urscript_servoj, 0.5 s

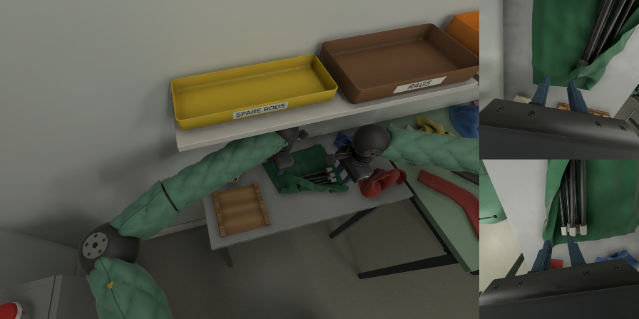R joints 92 49 -89 116 92 -91 -30, 690 -186 56, 0 0 -100, 99 12 0, 30. L joints 90 30 -87 100 90 -90 -17, 778 15 54, 1 -5 -100, -100 -7 -1, 34. Torso joints 450. Base. Camera 416 211 748, 52 -9 -85, -21 -98 -3
servoj([1.6065, 0.8637, -1.5517, 2.0303, 1.5986, -1.5966, -0.5255]) # right
rq_move(185) # right
servoj([1.5679, 0.5243, -1.5112, 1.7384, 1.5794, -1.5696, -0.2894]) # left
rq_move(175) # left
set_torso([0.450])
set_base([0.000, 0.000, 0.0000])

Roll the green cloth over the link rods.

servoj([1.6116, 0.8638, -1.5474, 2.0566, 1.6084, -1.6016, -0.5503]) # right
servoj([1.5735, 0.5309, -1.5102, 1.7405, 1.5887, -1.5795, -0.2926]) # left
set_torso([0.446])
set_base([0.000, 0.000, 0.0004])
